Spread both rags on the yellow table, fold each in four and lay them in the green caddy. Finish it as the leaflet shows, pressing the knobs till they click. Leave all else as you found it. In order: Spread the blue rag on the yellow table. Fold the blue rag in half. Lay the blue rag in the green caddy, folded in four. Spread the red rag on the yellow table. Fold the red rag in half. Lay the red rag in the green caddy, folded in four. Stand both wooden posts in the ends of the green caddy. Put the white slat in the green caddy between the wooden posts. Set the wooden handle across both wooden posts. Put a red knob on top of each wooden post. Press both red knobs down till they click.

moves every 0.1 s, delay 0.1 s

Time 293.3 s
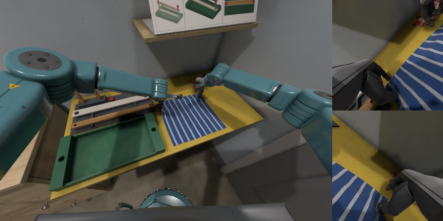C552 R547616376500600500485500599028t515517624i515577625m507544571e596557295 L491616353500600500522500402028t515482624i515424625m506456573e436537302 E498552

Rt500497500i500499500 Li500501501
Rt500503501 L500500501t500499500i500505502
R499500502t500506501 L500500502i500505502
R499500503 L499500503
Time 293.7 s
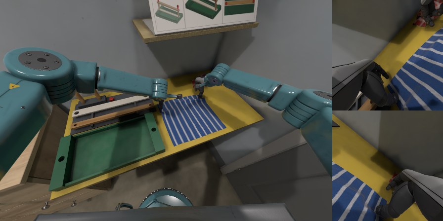C552 R547616376500600500485500599033t515512624i515577625m507544574e596557295 L491616353500600500522500402030t515484624i515421625m506456575e435537302 E498552

R498500503t500504500 L499500503
R499500503 L499500503
R499500503 L499500503
R499500504 L499500503
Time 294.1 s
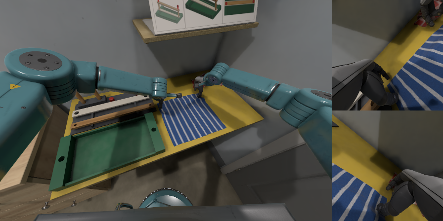C552 R547616377500600500485500599028t515517624i515576625m507544574e595557296 L491616355500600500522500402028t515483624i516423626m506456575e436537302 E498552

R498500504 L499500503
R498492503 L499492503
R499481502 L499482503
R503475494500498500500 L502475495
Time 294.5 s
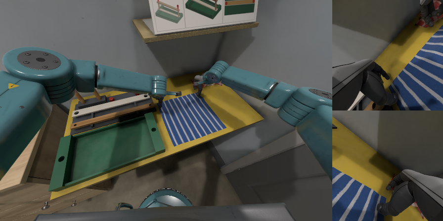C552 R546614379500600500485500599027t515518624i515576625m507544574e594556297 L490614356500600500522500402028t515483624i516423626m506456575e435536301 E498552

R507476483500496500500 L506475484500499500500
R511483470500494500500 L511483471500497500500
R515492460500492500500e537492476 L514491462500496500500
R517497455499490500500 L516496458500496500500
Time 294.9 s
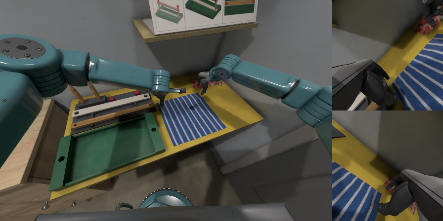C552 R550605370500600501479499598027t515518624i515576625m507544574e602553293 L493605347501600500524500403028t515483624i516423626m506456575e434531301 E498552

R516498455499490500500 L516498458500496501500
R513499463499492501500 L512499466499497501500e513495500
R509500475499495501500 L508500477499498500500
R504500487499497500500 L504500488
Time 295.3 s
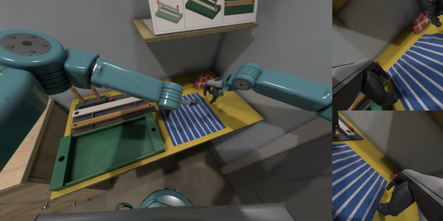C552 R555604354500600501467500595027t515518624i515576625m507544574e616550281 L499604333500600500529500404028t515483624i516423626m506456575e438529301 E498552

R501500495
hold
hold
R501506501 L499505501500498500500
R501512502500501500500 L498511501500497500500
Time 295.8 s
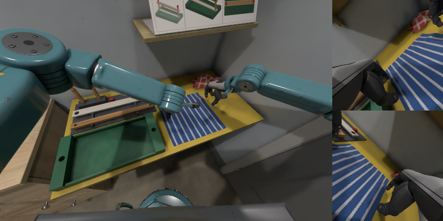C552 R557604351500600500465500594027t515518624i515576625m507544574e619550279 L500604330500600500530500404028t515483624i516423626m506456575e439529301 E498552

R501518502 L498517502500497500500
R501520501 L498520502500497500500
R501520500 L499521501
R500518500 L500518500
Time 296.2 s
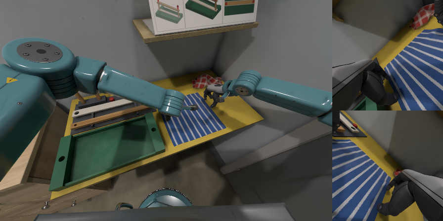C552 R557611351500600500466500594027t515518624i515576625m507544574e618553279 L499611330500600500534500406028t515483624i516423626m506456575e441533302 E498552

R500514500 L500513500
R500508500 L500509500
R500504500
Rt500499500
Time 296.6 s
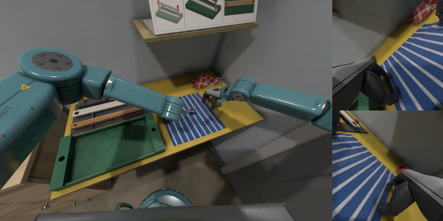C552 R557616352500600500466500594027t515518624i515576625m507544574e617555279 L499616331500600500534500406028t515483624i515424625m506456575e442537302 E498552

Ri501500501
Lt500500501
Rt501502500i501498500 Lt500499501i500503500
Rt500504500i500495500 Lt500496500i500505500
Ri500495500 Lt500495500
Rt500504500i500495500 Lt500495500i500505500
